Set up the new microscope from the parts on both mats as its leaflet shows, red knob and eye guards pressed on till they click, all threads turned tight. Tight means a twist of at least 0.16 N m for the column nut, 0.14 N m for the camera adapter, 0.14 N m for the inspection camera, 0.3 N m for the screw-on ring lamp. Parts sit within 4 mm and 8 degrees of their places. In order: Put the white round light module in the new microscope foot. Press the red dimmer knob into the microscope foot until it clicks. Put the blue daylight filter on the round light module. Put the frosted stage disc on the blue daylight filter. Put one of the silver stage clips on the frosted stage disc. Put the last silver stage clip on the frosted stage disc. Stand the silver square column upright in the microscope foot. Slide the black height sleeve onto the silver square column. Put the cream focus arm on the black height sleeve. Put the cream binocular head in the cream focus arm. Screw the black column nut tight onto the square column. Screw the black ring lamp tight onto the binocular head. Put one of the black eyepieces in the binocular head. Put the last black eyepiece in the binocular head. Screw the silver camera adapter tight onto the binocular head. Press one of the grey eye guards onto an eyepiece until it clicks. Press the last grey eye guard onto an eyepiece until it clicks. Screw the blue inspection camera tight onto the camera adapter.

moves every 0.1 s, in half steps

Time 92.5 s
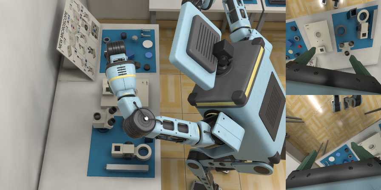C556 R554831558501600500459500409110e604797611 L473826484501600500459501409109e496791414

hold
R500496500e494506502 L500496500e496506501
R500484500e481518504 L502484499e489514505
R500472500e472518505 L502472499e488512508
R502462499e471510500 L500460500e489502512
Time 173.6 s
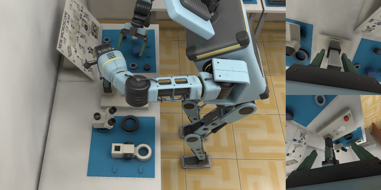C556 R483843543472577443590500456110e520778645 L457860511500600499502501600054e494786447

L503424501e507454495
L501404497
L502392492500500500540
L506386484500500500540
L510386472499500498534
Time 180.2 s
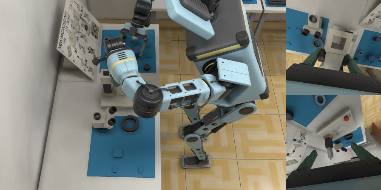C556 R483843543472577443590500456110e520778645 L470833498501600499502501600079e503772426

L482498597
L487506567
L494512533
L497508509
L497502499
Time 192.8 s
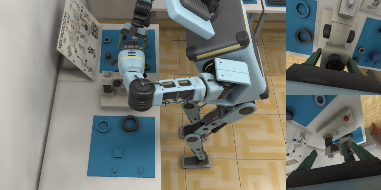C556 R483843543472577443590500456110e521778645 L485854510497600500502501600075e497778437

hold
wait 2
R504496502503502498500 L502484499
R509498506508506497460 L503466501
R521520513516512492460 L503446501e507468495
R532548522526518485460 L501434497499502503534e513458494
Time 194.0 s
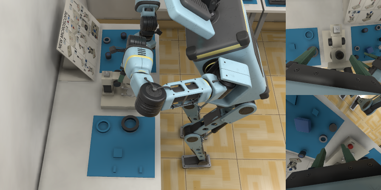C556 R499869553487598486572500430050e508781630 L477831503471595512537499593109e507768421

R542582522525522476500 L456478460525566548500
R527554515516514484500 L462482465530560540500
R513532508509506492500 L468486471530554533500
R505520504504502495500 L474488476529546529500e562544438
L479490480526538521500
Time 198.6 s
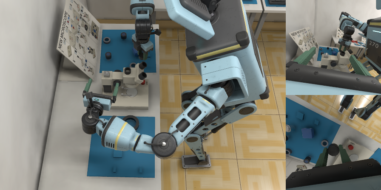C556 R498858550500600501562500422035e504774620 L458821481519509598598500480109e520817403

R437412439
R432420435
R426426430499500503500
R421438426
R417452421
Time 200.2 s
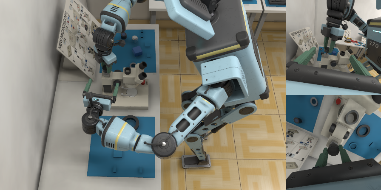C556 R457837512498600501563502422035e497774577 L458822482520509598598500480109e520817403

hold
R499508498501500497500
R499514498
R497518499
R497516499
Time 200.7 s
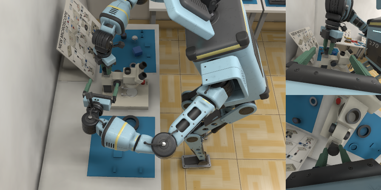C556 R456840512500600501563501422035e497776577 L458822482520509598598500480109e520817403

R500514500
R500512500
hold
hold
R497504499500544500500
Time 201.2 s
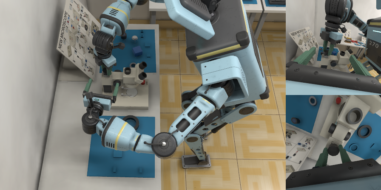C556 R456842512500600501559501419035e497777577 L458822482520509598598500480109e520817403

R497504499500588500500
R498504501498604501500e503484498
R498504501498606501500
R498504501500606500500
R498504501500606500500
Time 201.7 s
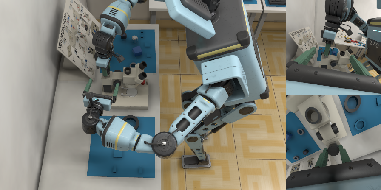C556 R457842512500600501465500406035e497773576 L458822482520509598598499480109e520817404

R497504502500606500500e504486492 Le499500498
R497504502500604500500
R499504503502606499500
R499504503502606499500
R499504503502606499500e508482487
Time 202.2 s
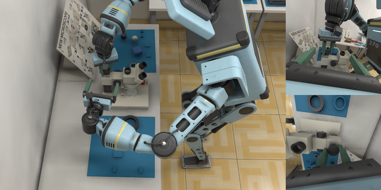C556 R456842512499600500402499478035e499770574 L458822482520509598598500480109e520816403

R499504503502606499500
R499504503502606499500
R501504504502604499500
R501504504502604499500
R502504503502606499500e512482485
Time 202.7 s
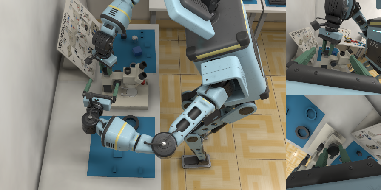C556 R456842512499600501429499571035e501765571 L458822481520509598598500480109e520817403

R502504503500606500500
R502504503500604500500
R501504502501602497500
R503504501501602497500e505496489
R503504501500602500500e501498494
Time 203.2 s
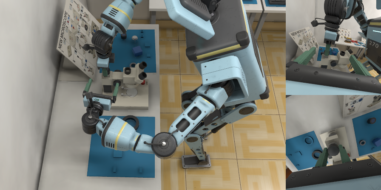C556 R456842512499600501520500598035e503761568 L458822482520509598598500480109e520817403

R503504501500600500500e499500496
R503504501500600500500e498502501
R503502501500600500500
R502502499500600500500e498504501
R502502499500600500500
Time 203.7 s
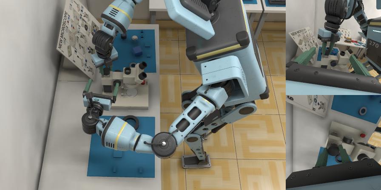C556 R456842512499600501595501531035e503761568 L458822482520509598598499480109e520817403

R502502499499600498500e498504501
R502502499499600498500
R500502500500576500500e501500497
R500502500500536500500
hold
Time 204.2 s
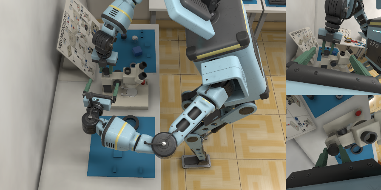C556 R456842512499600501597501477035e503761568 L458822482520509598598500480109e520817403

hold
R499502498500500500510
R499502498499500498508
hold
R500502500500498500500
hold
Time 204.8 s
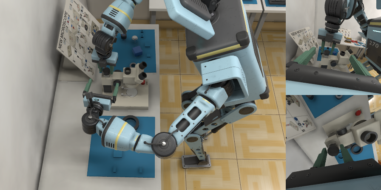C556 R456842512499600501597501478043e503761567 L458822482520509598598500480109e520817403

hold
R500500500500492500500
R500500500502456499500
R500500500502416499500
R499500498499398498500
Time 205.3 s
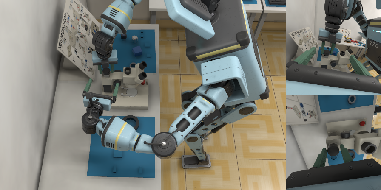C556 R456842512500600501598500521043e502763569 L458822482520509598598500480109e520817403

R500500500499394498500
R498500501500394500500
R500500500501396502500
R500500500500396500500
R500500500502396499500
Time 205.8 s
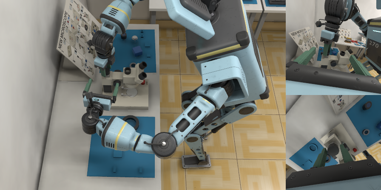C556 R456842512500600501534499594043e499768573 L458822482520509598598500480109e520817403

R500502500502396499500e495514503
R500500500500396500500
R500500500500394500500
R500500500500394500500
R500500500500396500500
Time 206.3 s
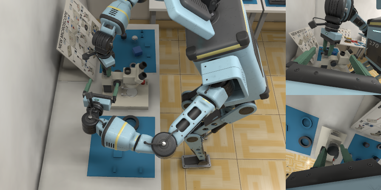C556 R456842512500600501439499579043e498772575 L458822482520509598598500480109e520817403

R502500499502396499500
R500500500502394499500e497508502
R500502500500396500500
R500500500500396500500
R500500500502396499500
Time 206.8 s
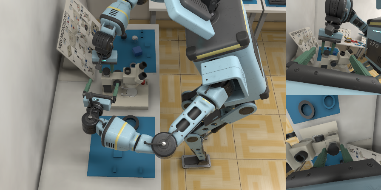C556 R456842512499600501400500491043e497776576 L458822482520509598598500480109e520817403

R500500500502396499500
R500500500500394500500
R500500500499394498500
R500502500502396499500e499506498
R500500500502396499500
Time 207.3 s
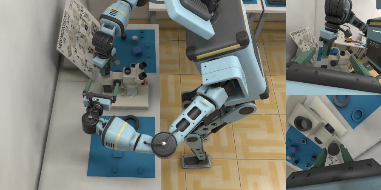C556 R456842512500600501454501411043e496779577 L458822482520509598598499480109e520817403

R500498500500396500500
R500500500500396500500
R500500500500402500500
R500502500500438500500
hold
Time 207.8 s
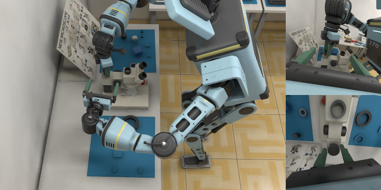C556 R456842512500600501530501405043e496781578 L458822482520509598598500480109e520817403

hold
R500500500500500500494
hold
R500500500502502499494
hold
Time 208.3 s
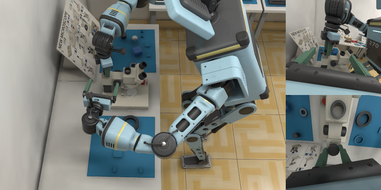C556 R456842512500600501529501404035e496781578 L458822482520509598598500480109e520817403

R498500501500508500500
R498500501500546500500
R498500501500586500494e503484498
R500500500501604502500
R500500500501610502500
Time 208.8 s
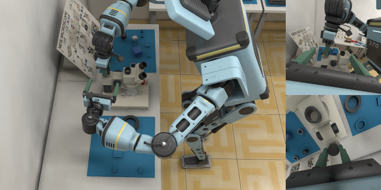C556 R456842512500600501466501406035e496779577 L458822482520509598598500480109e520817403

R498500501501610502500
R498500501500608500500
R498498501500608500500
R499498503500608500500
R499498503500608500500
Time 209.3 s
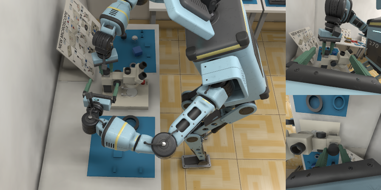C556 R456842512500600500402500482035e496777577 L458822481520509598598500480109e520817403

R501498502502608499500e505482494
R501498502502608499500 L500500500
R501498502500610500500
R501498502500610500500
R501498502500608500500
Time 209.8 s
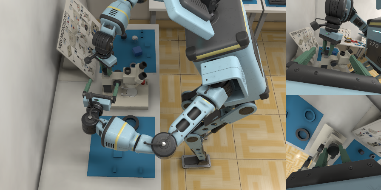C556 R456842512500600501435499576035e497773576 L458822481520509598598500480109e520817403

R500498500500608500500
R500498500500608500500e508480490
R501498502500608500500
R501498502500608500500
R500498500502608499500
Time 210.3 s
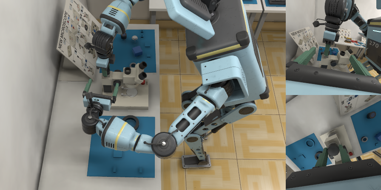C556 R456842512500600500532500595035e499769574 L458822481520509598598499480109e520817403

R500498500502608499500
R500498500500608500500
R500498500501608502500e512476482
R500498500502608499500
R500498500500608500500
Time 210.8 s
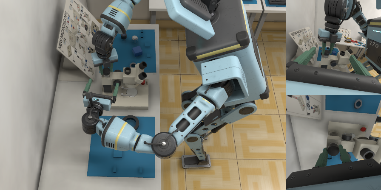C556 R456842512500600501598500520035e501764570 L458822481520509598598500480109e520817403

R500498500500608500500
R500498500500600500500
R500498500500562500500
R500498500500522500500
hold
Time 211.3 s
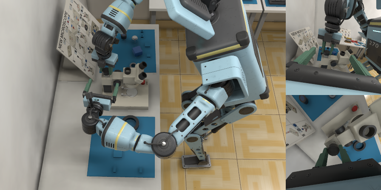C556 R456842512500600501593501462035e503761567 L458822481520509598598500480109e520817403

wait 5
R500496500
hold
hold
R500496500500500500510
R500496500500500500508
hold
hold
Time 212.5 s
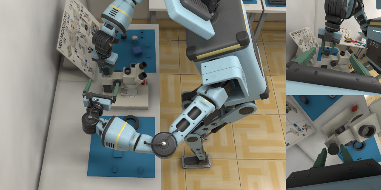C556 R456841512499600501593501462043e503761567 L458822481520509598598500480109e520817403

R500502500502476499500
R500502500502432499500
R500502500500404500500
R501502502500396500500
R501500502502396499500
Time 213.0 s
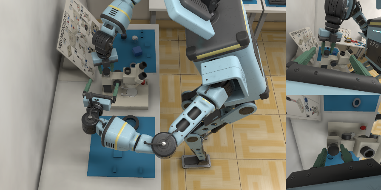C556 R456842512500600501594500534043e501764570 L458822482520509598598500480109e520817403

R500500500502394499500
R499500498500394500500e494512509
R500500500500396500500
R502500499500396500500
R500500500500396500500
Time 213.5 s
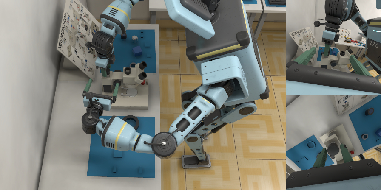C556 R456842512500600501521499598043e499769573 L458822481520509598598500480109e520817403

R500500500502396499500
R500500500502394499500
R500500500500394500500
R500500500500396500500
R500500500500396500500e497508502
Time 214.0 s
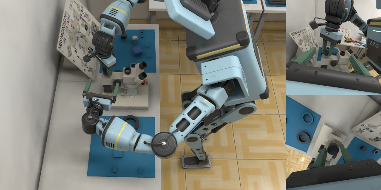C556 R456842512500600501428499570043e497773575 L458822482520509598598500480109e520817403

R499500498500394500500
R500500500502394499500
R500500500502396499500
R498500501500396500500
R500500500500396500500
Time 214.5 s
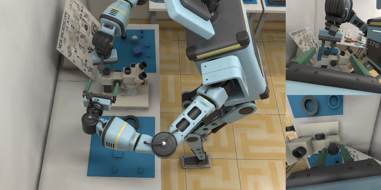C556 R456842512499600501403500477043e497777577 L458822481520509598598500480109e520816403

R500500500502396499500
R500500500502396499500
R502502499500394500500e497504499
R500500500500394500500
R500498500502396499500
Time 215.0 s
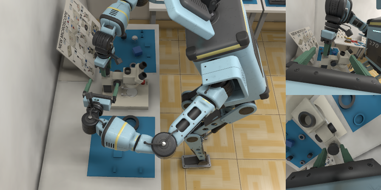C556 R456842512499600501468501405043e496779577 L458822481520509598598500480109e520817403

R500500500502396499500
R500500500500420500500
R501500502500462500500
hold
hold
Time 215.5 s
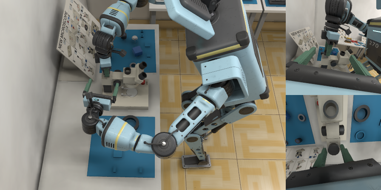C556 R456842512500600501514501401043e496781578 L458822481520509598598500480109e520817403

R499500498500500500494
hold
R500502500500500500494
hold
hold
hold
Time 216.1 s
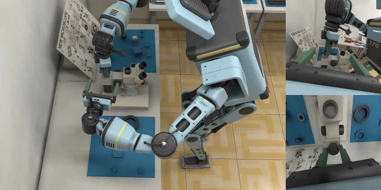C556 R456842512499600501514501401035e496781578 L458822481520509598598500480109e520817403

R500500500500526500494
R500500500500568500500
R500500500500596500500
R500500500500604500500e503488498
R500500500500604500500
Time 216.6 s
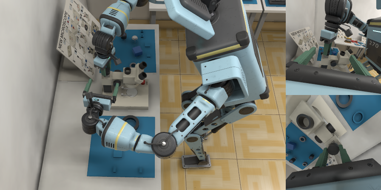C556 R456842512500600501444500417035e496779577 L458822482520509598598500480109e520817403

R500500500500604500500
R500500500500606500500
R500500500500606500500e503486493
R500500500500604500500
R500500500500604500500
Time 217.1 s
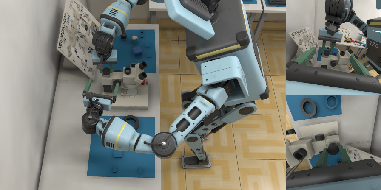C556 R456842512499600501400499503035e497776577 L458822482520509598598500480109e520817403

R500500500500606500500
R500500500500606500500
R500500500500606500500e504484492
R500500500500604500500
R500500500500606500500
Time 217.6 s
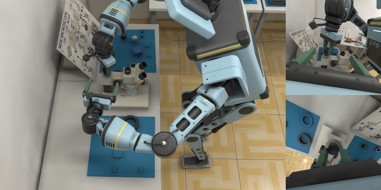C556 R456842512500600501449499586035e498773575 L458822481520509598598500480109e520816403

R500500500500606500500
R498500501500604500500e508480490
R498500501500604500500
R498500501501606502500
R498500501501606502500
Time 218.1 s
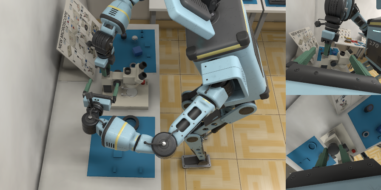C556 R456842512500600501546500589035e499768573 L458822481519509598598500480109e520817403

R498500501500604500500
R499500503500606500500
R501500502502606499500
R498500501502604499500
R500500500502604499500
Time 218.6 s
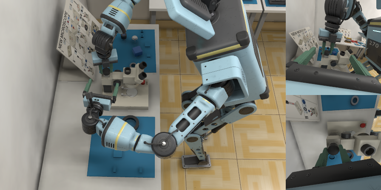C556 R456842512500600501600500509035e501764570 L458822481520509598598500480109e520817403

R501500502500606500500e512480482
R501500502500582500500
R501500502500538500500
hold
hold
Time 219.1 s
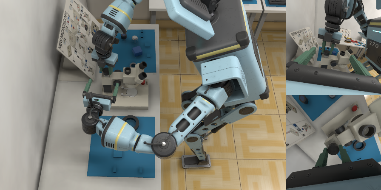C556 R456842512500600501593501462035e503761568 L458822481520509598598500480109e520817403

R500500500502500499510
R500500500502500499508
hold
hold
R500500500500492500500
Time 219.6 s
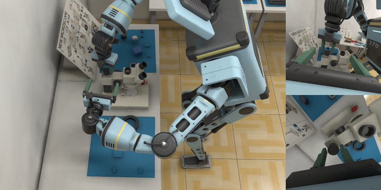C556 R456842512500600501593501463043e503761567 L458822481520509598598500480109e520817403

R500500500500456500500
R500500500500416500500
R500500500500398500500
R500500500500394500500
R500500500502396499500
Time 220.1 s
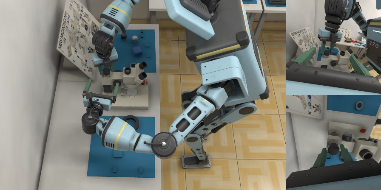C556 R456842512500600501590500544043e501765571 L458822481520509598598500480109e520817403

R500500500502396499500
R500500500500396500500
R500500500500394500500e494512509
R500500500500394500500
R500500500500396500500
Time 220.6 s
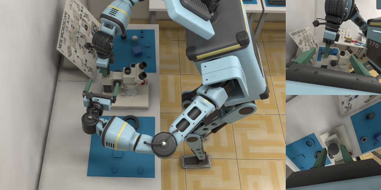C556 R456842512499600501511499599043e499769574 L458822481520509598598500480109e520817403

R500502500502396499500
R500500500502396499500
R500500500500396500500
R500500500500394500500e496510505
R500500500500394500500
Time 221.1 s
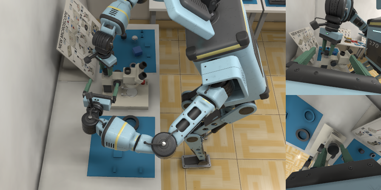C556 R456842512499600501422499562043e497774576 L458822482520509598598500480109e520817403

R500500500502396499500
R500500500502396499500
R500500500500394500500
R500500500499396498500e499506506
R500500500502396499500
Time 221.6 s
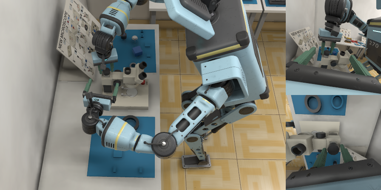C556 R456842512500600501405500468043e496777577 L458822481519509598598500480109e520817403

R500500500500396500500
R502502499500394500500
R500500500500394500500
R500500500502396499500
R498500501502396499500
